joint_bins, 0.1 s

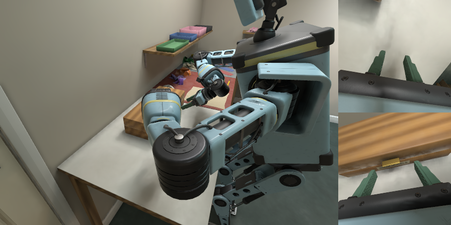R joints 103 15 -110 138 23 -114 120, 384 -53 909, 79 -1 -62, -1 -100 0, 86. L joints 107 65 -93 128 81 -85 -25, 389 281 894, 0 1 -100, -100 -3 0, 43. Torso joints 426. Base. Camera 177 738 1374, 30 -78 -55, -93 -38 3

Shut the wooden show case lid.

134 127 130 133 140 127 132 204 128 128 128 128 128 128 128 99 128 128 128 128
